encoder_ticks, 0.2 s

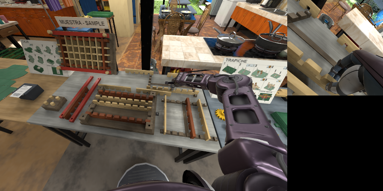R joints 84 40 -120 64 61 -35 67, 638 -298 50, 0 0 -100, 96 -27 0, 7, tips 12 28 105, 20 49 106, 5 48 106, -8 34 55, -18 33 50. Torso joints 710. Base. Camera 128 -12 607, 64 -8 -76, -12 -99 0
3007,2498,685,2771,2744,1655,2808,7,12,28,105,20,49,106,5,48,106,-8,34,55,-18,33,50,710,0,0,2048

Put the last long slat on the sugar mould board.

3006,2498,685,2771,2744,1655,2809,0,13,39,102,19,44,104,5,46,104,-8,34,53,-18,32,48,710,0,0,2048
